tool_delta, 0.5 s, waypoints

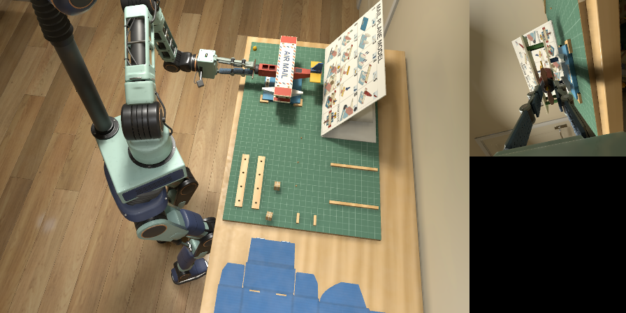R 35 1224 1078, 99 0 -14, 0 100 1, 28. Base. Camera 2176, -1 87 50, 100 1 0

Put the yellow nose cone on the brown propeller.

R474504461467504517508 B500500500
